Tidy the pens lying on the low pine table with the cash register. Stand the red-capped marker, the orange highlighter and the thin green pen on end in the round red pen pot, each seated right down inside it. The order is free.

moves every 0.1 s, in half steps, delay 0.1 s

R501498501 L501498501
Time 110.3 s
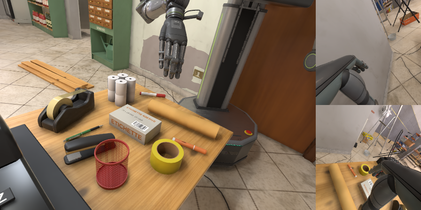C531 R519548399500600500502500400114t518487647i525624648m505625649r485625645l467623622e487508504 L695548354500600500497500600114t518513647i525376648m505375649r485375645l467377622e705532455

R501504501 L501504501
R501516501e501520499 L501518501e500518500
R501536501e501538499 L501536501e500536500
R501554501e506556500 L501556501e499552501
R501562501e507564502 L501564501e498558504
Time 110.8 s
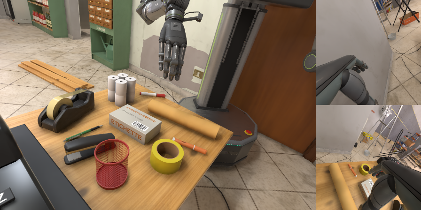C531 R519552399500600500502500400114t518487647i525624648m505625649r485625645l467623622e488513504 L695552354500600500497500600114t518513647i525376648m505375649r485375645l467377622e704536455

R501562501e507564502 L501564501e497558503
R501558501e503560500 L501560501e499558501
R501550501e497556497 L501552501e500556497
R501538501e490546493 L501538501e503550492
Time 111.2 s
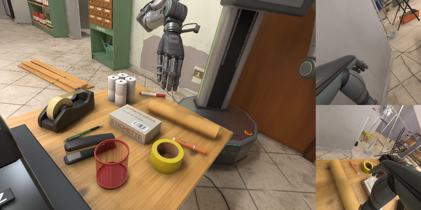C531 R519562399500600500502500400114t518487647i525624648m505625649r485625645l467623622e488522504 L695562354500600500497500600114t518513647i525376648m505375649r485375645l467377622e704546455

hold
hold
hold
hold
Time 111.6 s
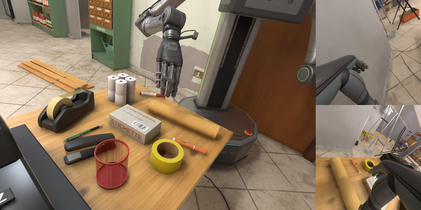C531 R519566399500600500502500400114t518487647i525624648m505625649r485625645l467623622e487526503 L695566354500600500497500600114t518513647i525376648m505375649r485375645l467377622e705550455

hold
Ri499500500m500494500r500499500
Ri497500500m500466495r500479501l500494503
Ri495500500m501437470r501444487l503463507
Ri494500500m502440449r503427452l508430486
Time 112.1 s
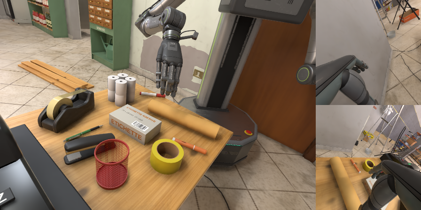C531 R519566399500600500502500400100t518487647i522624648m504586641r485598644l467610628e487526503 L695566354500600500497500600114t518513647i525376648m505375649r485375645l467377622e705550455

Rm503466449r503450440l508433452
Rm502490470r501482452l504466446
Rr501499479l500494465
Rm500499496l500501491
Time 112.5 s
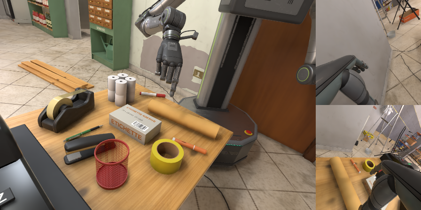C531 R519566399500600500502500400083t518487647i518624648m507552591r488548583l474545578e487526504 L695566354500600500497500600114t518513647i525376648m505375649r485375645l467377622e705550455

R500498503t500501500i500493501r501500497l501500495
R501502513498500504500t500504501i500490501l501501497
R502506526498500510500t500508501i500488501
R503512541498500516500t500510501i500490501
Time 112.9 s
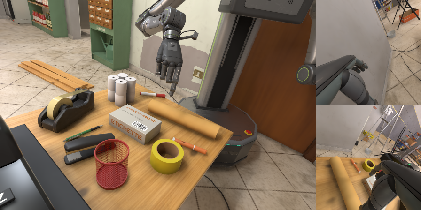C531 R519566400498600500502500400073t518491648i518613649m507552588r489548579l475547571e488526505 L695566354500600500497500600114t518513647i525376648m505375649r485375645l467377622e705550455

R503516552497500520500t500511500i500490500
R502518564496500525500t500510500i500490499
R502522572496500528500t500510500i500489493
R503524579498502530500t500509499i500490487
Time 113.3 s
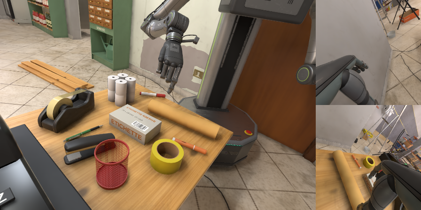C531 R519569408489599498502499400055t518503648i518601648m507552588r489548579l475547571e494529512 L695566354500600500497500600114t518513647i525376648m505375649r485375645l467377622e705550455

R502526581499502531500t500510493i501490483
R502528581499502531500t500511486i502491487
R499532578498502532500t501511482i502491494
R497540575498502532500t501509487i500497499
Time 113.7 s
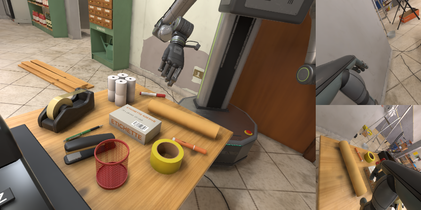C531 R518573420473596498502498400034t519518638i520587630m507552588r489548579l475547571e511534527 L695566354500600500497500600114t518513647i525376648m505375649r485375645l467377622e705550455

R495546573499502534500i500497500
R494552572501502533500t500503498
R494554569501502533500
R495554565499500531500t500502500
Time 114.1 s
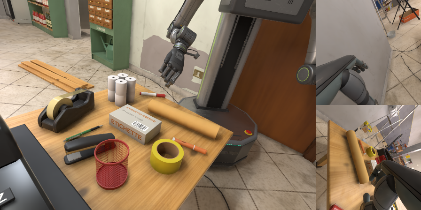C531 R517581433454589498501498400024t519525628i520583630m507552588r489548579l475547571e538535544 L695566354500600500497500600114t518513647i525376648m505375649r485375645l467377622e705550455

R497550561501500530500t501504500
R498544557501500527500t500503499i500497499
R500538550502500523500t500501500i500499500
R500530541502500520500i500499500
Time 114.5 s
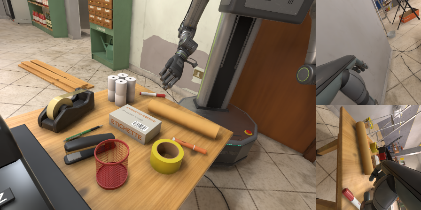C531 R516588441443582498501499400020t520529628i520581629m507552588r489548579l475547571e551533550 L695566354500600500497500600114t518513647i525376648m505375649r485375645l467377622e705550455

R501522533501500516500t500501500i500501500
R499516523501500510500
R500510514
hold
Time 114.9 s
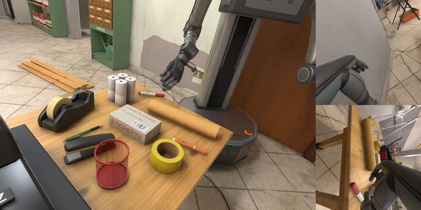C531 R515592446436577499501500400019t520530628i520582629m507552588r489548579l475547571e561530554 L695566354500600500497500600114t518513647i525376648m505375649r485375645l467377622e705550455

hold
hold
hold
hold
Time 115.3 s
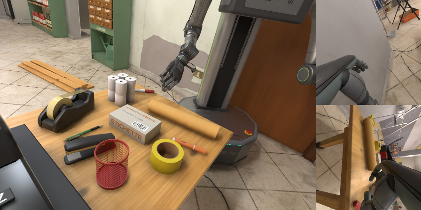C531 R515592446436577499501500400019t520530628i520582629m507552588r489548579l475547571e561530554 L695566354500600500497500600114t518513647i525376648m505375649r485375645l467377622e705550455

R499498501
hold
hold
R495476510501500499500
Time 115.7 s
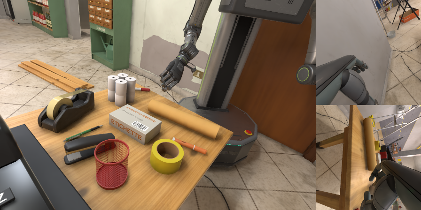C531 R515592446436577499501500400019t520530628i520582629m507552588r489548579l475547571e561530554 L695566354500600500497500600114t518513647i525376648m505375649r485375645l467377622e705550455

R490454518504500496500
R481432529509500492500
R471430536510498490500
R448470538506494495500
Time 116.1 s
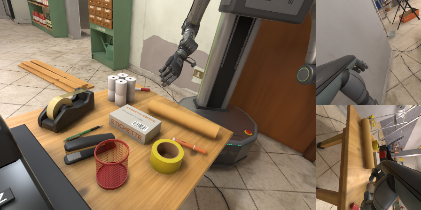C531 R513584450439579501502503400019t520530628i520582629m507552588r489548579l475547571e553527558 L695566354500600500497500600114t518513647i525376648m505375649r485375645l467377622e705550455

R425520538500490503500
R413562533493488507500
R413580527491488508500
R434584521493490507500
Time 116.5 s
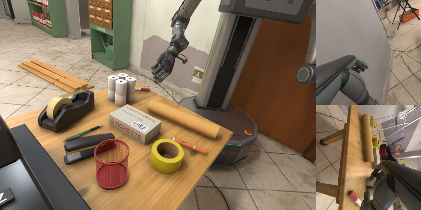C531 R500589455437578497507502400019t520530628i520582629m507552588r489548579l475547571e535519562 L695566354500600500497500600114t518513647i525376648m505375649r485375645l467377622e705550455

R457582513
R480570508
R493558504t500502500i500499500
R499540501t501505500i501495500
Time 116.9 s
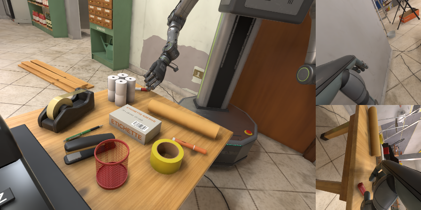C531 R495601456436577494509500400019t520530628i520582629m507552588r489548579l475547571e533520560 L695566354500600500497500600114t518513647i525376648m505375649r485375645l467377622e705550455

R501524501
R500512500i500495500
Ri500495500
Rt500501500i500495500
